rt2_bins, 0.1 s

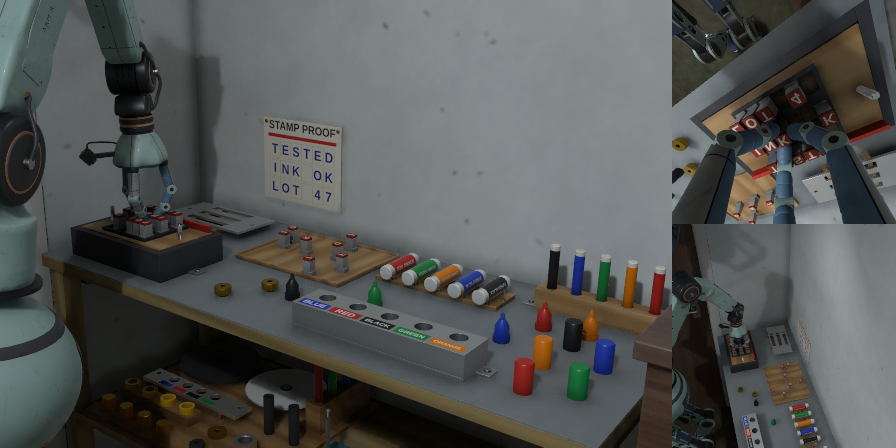R 323 226 86, 3 -5 -100, 78 63 -1, 13, tips 0 -14 146, 11 6 146, -15 9 146. Base. Camera -409 -1071 517, 65 70 -29, 74 -68 1

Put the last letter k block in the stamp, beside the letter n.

0 128 128 128 128 128 128 223 128 126 128 130 129 128 126 129 128 128 128 128
